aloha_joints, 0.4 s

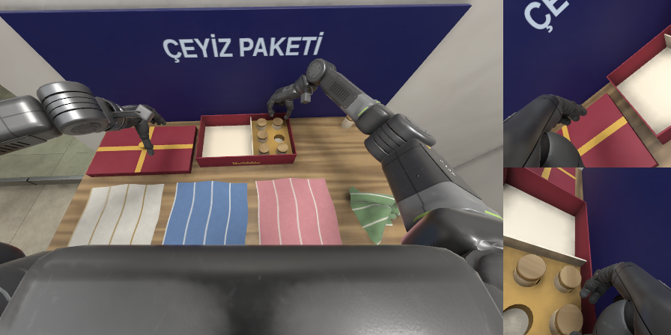R joints 68 22 -64 52 91 -63 -50, 610 -116 102, 0 0 -100, 37 93 0, 44, tips 15 17 124, 24 76 126, 6 77 126, -10 40 66, -21 39 59. L joints 113 77 -117 132 57 -63 64, 401 293 212, 0 0 -100, -100 0 0, 96, tips 15 12 123, 21 -106 124, 4 -106 125, -13 -107 122, -28 -104 102. Torso joints 340. Base. Head 0 60. Camera 65 1 614, 49 0 -87, 0 -100 0
[1.975, 1.342, -2.049, 2.304, 0.991, -1.099, 1.122, 1.00, 0.015, 0.012, 0.123, 0.021, -0.106, 0.124, 0.004, -0.106, 0.125, -0.013, -0.107, 0.122, -0.028, -0.104, 0.102, 1.188, 0.392, -1.124, 0.908, 1.591, -1.108, -0.872, 0.46, 0.015, 0.017, 0.124, 0.024, 0.076, 0.126, 0.006, 0.077, 0.126, -0.010, 0.040, 0.066, -0.021, 0.039, 0.059, 0.340, 0.000, 0.000, 0.000, 0.000, 1.046]

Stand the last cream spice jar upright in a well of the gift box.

[1.976, 1.342, -2.048, 2.305, 0.991, -1.100, 1.122, 1.00, 0.015, 0.012, 0.123, 0.021, -0.106, 0.124, 0.004, -0.106, 0.125, -0.013, -0.107, 0.122, -0.028, -0.104, 0.102, 1.192, 0.470, -1.139, 1.047, 1.548, -1.080, -0.698, 0.64, 0.015, 0.009, 0.124, 0.024, 0.085, 0.126, 0.006, 0.085, 0.126, -0.010, 0.041, 0.065, -0.022, 0.039, 0.059, 0.340, 0.000, 0.000, 0.000, 0.000, 1.046]
